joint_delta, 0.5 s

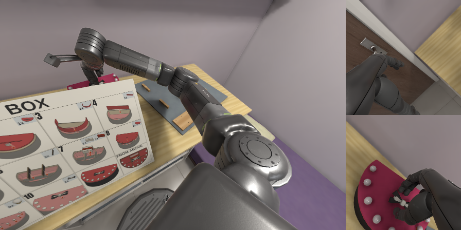R joints 89 33 -64 87 47 -84 50, 661 -173 94, 3 0 -100, 100 -7 3, 33, tips 15 22 124, 23 71 126, 7 71 125, -10 40 66, -21 39 59. L joints 112 40 -54 47 79 -92 -21, 658 378 281, -1 0 -100, -89 45 1, 96, tips 15 13 123, 23 -104 125, 6 -106 126, -10 -40 66, -21 -39 59. Torso joints 162. Base. Head -47 43. Camera 147 -60 455, 35 -54 -77, -72 -68 15

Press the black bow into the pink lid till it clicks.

R501495500485494510493500t500500500i500500500m500500500r500500499l500500500 Lt500500500i500498500m500500500l500500500 B500500500
